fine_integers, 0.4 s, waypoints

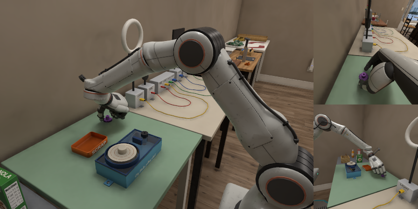R 782 -207 31, 48 -13 -87, -26 -96 -1, 25, tips 21 34 176, 21 99 178, 9 62 105, -14 57 94, -31 56 84. Camera 167 475 527, 41 -80 -43, -88 -47 4
78164,-20744,3115,29521,-3988,7774,2455,2147,3428,17620,2144,9871,17768,906,6156,10510,-1391,5701,9355,-3061,5565,8433

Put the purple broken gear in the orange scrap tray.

78132,-20705,3128,29521,-3981,7779,1038,2149,4504,17620,2145,8799,17770,894,6166,10538,-1397,5722,9340,-3032,5567,8437
